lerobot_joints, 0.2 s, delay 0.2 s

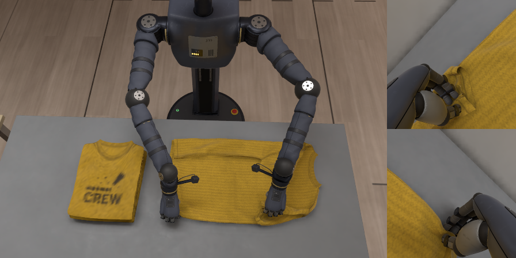R joints 83 7 -111 39 -102 40 -138, 762 -89 816, 0 0 -100, 100 7 0, 5, tips 15 33 124, 21 53 126, 4 54 126, -12 56 122, -28 58 109. L joints 85 37 -107 59 87 -34 16, 721 285 828, -1 0 -100, -98 20 0, 7, tips 15 -35 125, 21 -59 125, 4 -56 126, -13 -55 122, -28 -59 109. Torso joints 655. Base. Camera 1099 54 2179, -48 -6 -88, -5 100 -4
{"right_j1.pos": 83.0, "right_j2.pos": 6.8, "right_j3.pos": -111.3, "right_j4.pos": 38.7, "right_j5.pos": -102.2, "right_j6.pos": 39.8, "right_j7.pos": -138.0, "right_grip.pos": 5, "right_thumb_x.pos": 14.7, "right_thumb_y.pos": 33.4, "right_thumb_z.pos": 124.3, "right_index_x.pos": 21.2, "right_index_y.pos": 53.0, "right_index_z.pos": 125.9, "right_middle_x.pos": 4.0, "right_middle_y.pos": 53.6, "right_middle_z.pos": 125.6, "right_ring_x.pos": -12.5, "right_ring_y.pos": 56.3, "right_ring_z.pos": 121.8, "right_little_x.pos": -27.8, "right_little_y.pos": 57.9, "right_little_z.pos": 109.0, "left_j1.pos": 84.8, "left_j2.pos": 37.2, "left_j3.pos": -107.2, "left_j4.pos": 59.1, "left_j5.pos": 87.1, "left_j6.pos": -34.5, "left_j7.pos": 16.2, "left_grip.pos": 7, "left_thumb_x.pos": 15.2, "left_thumb_y.pos": -35.3, "left_thumb_z.pos": 124.6, "left_index_x.pos": 20.9, "left_index_y.pos": -59.4, "left_index_z.pos": 125.4, "left_middle_x.pos": 3.9, "left_middle_y.pos": -55.5, "left_middle_z.pos": 125.6, "left_ring_x.pos": -12.8, "left_ring_y.pos": -55.0, "left_ring_z.pos": 122.0, "left_little_x.pos": -27.7, "left_little_y.pos": -59.4, "left_little_z.pos": 109.5, "t1.pos": 655.5, "forward.pos": 0.0, "left.pos": 0.0, "turn_left.pos": 0.0}

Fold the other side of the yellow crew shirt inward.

{"right_j1.pos": 83.2, "right_j2.pos": 7.6, "right_j3.pos": -111.8, "right_j4.pos": 40.5, "right_j5.pos": -103.1, "right_j6.pos": 39.7, "right_j7.pos": -136.4, "right_grip.pos": 0, "right_thumb_x.pos": 14.7, "right_thumb_y.pos": 38.4, "right_thumb_z.pos": 124.8, "right_index_x.pos": 20.6, "right_index_y.pos": 48.5, "right_index_z.pos": 125.0, "right_middle_x.pos": 3.8, "right_middle_y.pos": 48.2, "right_middle_z.pos": 125.4, "right_ring_x.pos": -12.5, "right_ring_y.pos": 47.4, "right_ring_z.pos": 121.9, "right_little_x.pos": -27.7, "right_little_y.pos": 50.4, "right_little_z.pos": 109.0, "left_j1.pos": 84.7, "left_j2.pos": 37.2, "left_j3.pos": -107.2, "left_j4.pos": 59.0, "left_j5.pos": 87.2, "left_j6.pos": -34.5, "left_j7.pos": 16.0, "left_grip.pos": 0, "left_thumb_x.pos": 15.3, "left_thumb_y.pos": -43.7, "left_thumb_z.pos": 124.8, "left_index_x.pos": 20.9, "left_index_y.pos": -51.7, "left_index_z.pos": 125.5, "left_middle_x.pos": 3.8, "left_middle_y.pos": -46.0, "left_middle_z.pos": 125.9, "left_ring_x.pos": -12.9, "left_ring_y.pos": -47.2, "left_ring_z.pos": 122.1, "left_little_x.pos": -27.9, "left_little_y.pos": -49.7, "left_little_z.pos": 109.6, "t1.pos": 655.3, "forward.pos": 0.2, "left.pos": 0.0, "turn_left.pos": 0.0}
